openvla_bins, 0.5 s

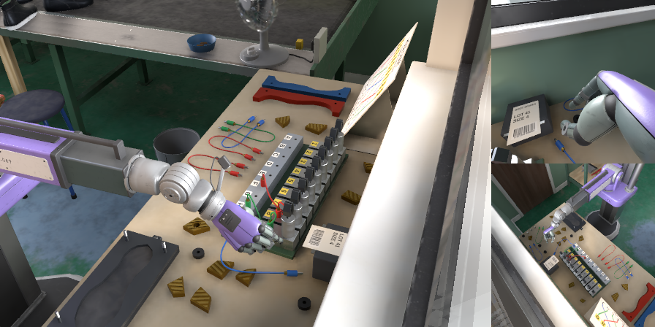R 58 152 1101, 65 35 67, 49 48 -72, 8, tips 14 29 122, 15 67 123, 6 36 87, -9 31 79, -18 32 70. Base. Camera 962, -4 -79 -61

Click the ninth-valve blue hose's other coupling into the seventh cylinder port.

133 186 172 133 134 132 24 128 128 128 128 128 128 128 128 128 128 128 128 128 128 128 128 128 128
